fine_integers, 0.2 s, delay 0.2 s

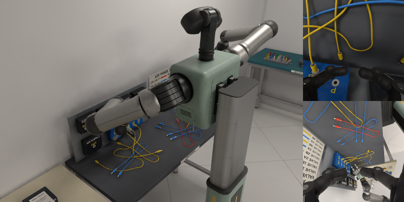R 348 -493 346, 18 55 -82, -95 32 0, 20, tips 0 -20 129, 23 99 132, 0 18 131, -23 103 129. L 538 111 91, 35 -2 -94, -9 99 -5, 16, tips 0 18 129, 23 -102 129, 0 -16 131, -23 -103 129. Base. Camera -527 971 1077, 60 -65 -47, -74 -67 -2
34767,-49309,34588,-15227,21133,4864,2015,0,-1968,12872,2303,9888,13245,0,1818,13076,-2303,10268,12888,53768,11062,9141,-1332,27865,-536,1640,0,1795,12892,2303,-10215,12920,0,-1614,13051,-2303,-10264,12887,0,0,0

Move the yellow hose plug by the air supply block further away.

34745,-49265,34598,-15231,21134,4854,2019,0,-1981,12835,2303,10366,12783,0,1850,13114,-2303,10275,12881,53988,22381,7957,-1109,27499,-612,1647,0,1772,12964,2303,-10242,12896,0,-1697,13069,-2303,-10270,12879,-5,6,1
